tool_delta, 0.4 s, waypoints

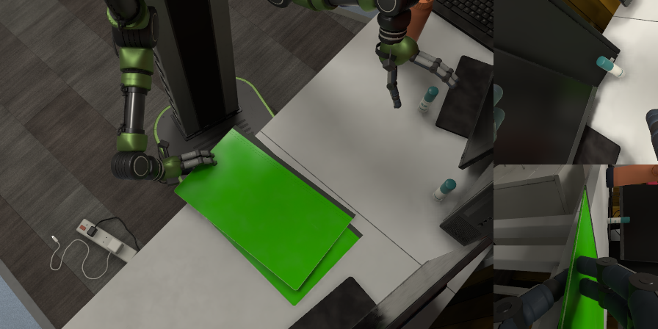R -143 1367 529, 91 27 30, 26 -96 9, 0, tips 0 -6 144, 12 8 145, -12 8 145. L 374 1100 592, 58 51 -64, -64 76 3, 126, tips 0 75 145, 12 -74 147, -12 -74 147. Camera 1378, -3 93 35, 100 3 0

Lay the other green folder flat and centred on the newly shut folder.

R500493502501500501504t500497500i500505500m500505501
